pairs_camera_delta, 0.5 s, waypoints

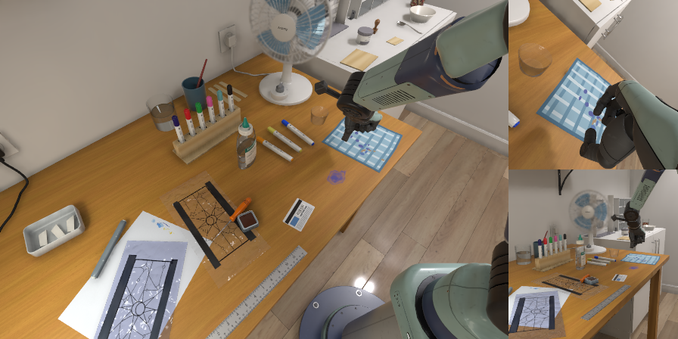R 282 -102 758, 1 62 79, 64 -61 47, 11, tips 18 28 106, 18 66 108, 6 43 74, -10 40 66, -22 39 60. Camera 619, -1 -61 -79

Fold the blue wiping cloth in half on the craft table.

position x=-7 y=+41 z=+75 rotation rx=+0.4 ry=+0.8 rz=+0.7 grip=+1 thumb thumb_x=+0 thumb_y=+0 thumb_z=-1 index index_x=+0 index_y=+0 index_z=+0 middle middle_x=+0 middle_y=+0 middle_z=+0 little little_x=+1 little_y=+0 little_z=+0
